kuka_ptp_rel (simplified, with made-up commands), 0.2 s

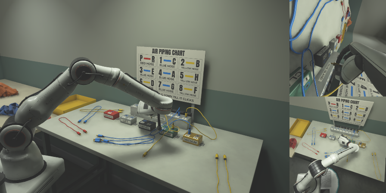R joints 57 42 80 -82 -93 15, 636 -430 100, 87 -12 -48, 13 99 -1, 0, tips 26 52 154, 29 79 157, 9 64 89, -14 61 79, -31 60 72. Torso joints 471. Base. Camera -572 -671 596, 93 22 -30, 23 -97 1

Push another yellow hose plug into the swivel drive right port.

PTP_REL {A1 -0.04, A2 0.32, A3 0.00, A4 0.01, A5 0.18, A6 -0.36}
GRIP(0.1)
SET_thumb({thumb_x 0.2, thumb_y -7.0, thumb_z 3.9})
SET_index({index_x -1.4, index_y 5.9, index_z 4.5})
SET_middle({middle_x 0.0, middle_y -0.1, middle_z -1.0})
